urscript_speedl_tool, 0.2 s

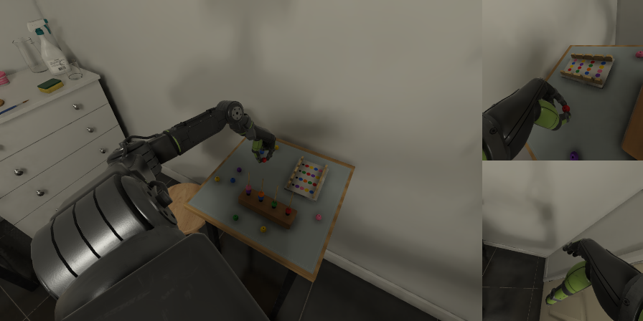R 512 241 -13, 0 100 0, 78 0 62, 96, tips 15 -12 123, 21 106 124, 4 106 125, -13 107 122, -28 104 102. L 79 573 569, 6 99 -14, -91 0 -41, 5, tips 15 -32 124, 16 -59 125, 7 -44 66, -9 -40 58, -21 -40 53. Base. Head 51 46. Camera 635, 0 72 70, 100 0 0

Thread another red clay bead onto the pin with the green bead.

speedl(in_tool([0.000, -0.002, -0.001, 0.00, 0.00, 0.00]), a=5) # right
rq_move(0) # right
set_thumb([0.000, 0.000, 0.000]) # right
set_index([0.000, 0.000, 0.000]) # right
set_middle([0.000, 0.000, 0.000]) # right
set_ring([0.000, 0.000, 0.000]) # right
set_little([0.000, 0.000, 0.000]) # right
speedl(in_tool([0.177, 0.054, -0.129, 0.00, 0.00, 0.00]), a=5) # left
rq_move(255) # left
set_thumb([0.000, 0.000, 0.000]) # left
set_index([0.000, 0.000, 0.000]) # left
set_middle([0.000, 0.000, -0.007]) # left
set_ring([-0.005, -0.004, -0.003]) # left
set_little([-0.002, -0.004, -0.005]) # left
set_base([0.000, 0.000, 0.00])
set_head([0.00, 0.00])
